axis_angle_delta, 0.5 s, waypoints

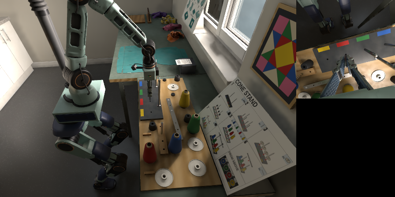R 385 48 92, 0 0 -100, 0 100 0, 9. Base. Camera 352 -696 727, 2 74 -67, 100 -6 -3

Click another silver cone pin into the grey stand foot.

position: 0.0 0.1 -1.2; gripper: 0.0
base: 0.0 0.0 0.0
